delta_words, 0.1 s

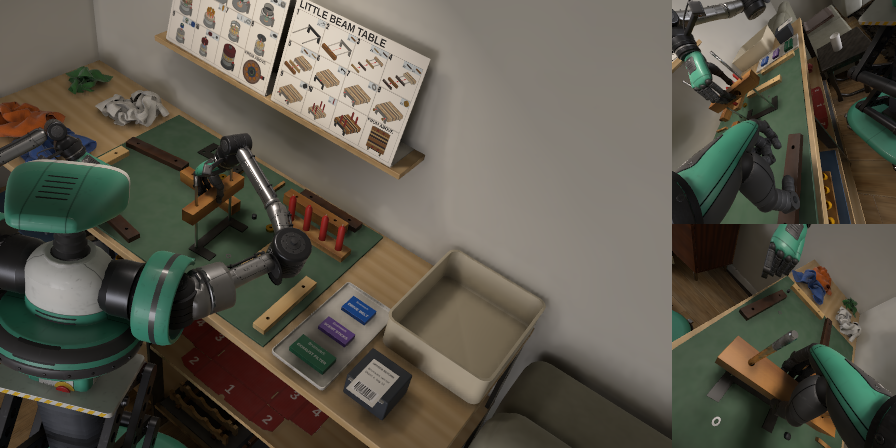R -174 1249 1434, 17 98 -5, -85 17 50, 33, tips 15 23 124, 21 72 125, 4 72 124, -12 71 122, -28 69 109. L -481 1291 1418, 0 100 0, -97 0 24, 26, tips 16 -18 106, 16 -76 108, 6 -43 74, -10 -40 66, -21 -39 60. Base. Camera 2232, 9 67 74, 99 -14 0

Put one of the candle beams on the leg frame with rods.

R down 27 away 1 tipaway 0 close 15t501526492i499484496m500491497r500497499l500500500 L right 0 open 1t500501500i500500500m500500500r500500500l501500499 B500500500
